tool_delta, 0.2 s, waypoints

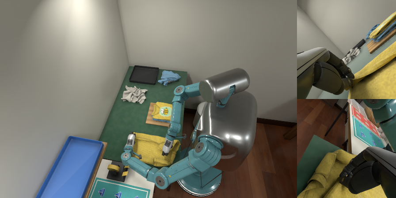R 74 1166 426, 0 100 -1, -57 0 -82, 0, tips 16 45 121, 20 55 124, 4 52 122. L -174 1169 553, 3 81 59, -4 59 -81, 0, tips 13 -45 122, 22 -53 124, 4 -55 125. Base. Camera 1195, -4 78 62, 100 5 0

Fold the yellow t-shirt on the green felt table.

R500500500t503521489i500482491m500496498 L500500499500500500500t506477488i497517491m501510495
